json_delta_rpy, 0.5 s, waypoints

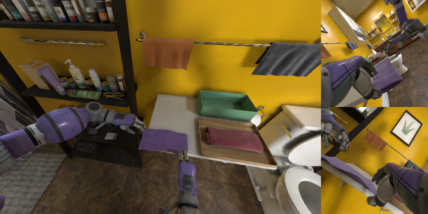R 359 -52 25, 69 0 -72, 72 0 69, 45, tips 15 17 124, 24 77 125, 6 77 125, -10 40 66. L 458 178 56, 6 -47 -88, -11 88 -47, 45, tips 15 -17 124, 24 -77 126, 7 -77 126, -10 -41 66. Base. Head 9 45. Camera 174 13 534, 70 11 -70, 16 -99 0

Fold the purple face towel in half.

{"right": {"position": {"x": 0.3, "y": -0.1, "z": 0.3}, "rotation": {"roll": 0.1, "pitch": -0.5, "yaw": 0.0}, "thumb": {"thumb_x": 0.0, "thumb_y": 0.0, "thumb_z": -0.1}, "index": {"index_x": 0.2, "index_y": 0.0, "index_z": -0.4}, "middle": {"middle_x": 0.2, "middle_y": -0.4, "middle_z": -0.9}, "ring": {"ring_x": 0.0, "ring_y": 0.2, "ring_z": 0.3}}, "left": {"position": {"x": 1.0, "y": -10.3, "z": -14.5}, "rotation": {"roll": -11.3, "pitch": -1.4, "yaw": -6.5}, "grip": 0.46, "thumb": {"thumb_x": -0.1, "thumb_y": 0.3, "thumb_z": -0.2}, "index": {"index_x": 0.4, "index_y": -0.1, "index_z": -0.4}, "middle": {"middle_x": 0.0, "middle_y": -0.1, "middle_z": 0.0}, "ring": {"ring_x": 0.0, "ring_y": 0.0, "ring_z": 0.1}}, "base": {"forward": -0.2, "left": 0.4, "turn_left": 0.0}, "head": {"pan": 0.1, "tilt": 0.0}}
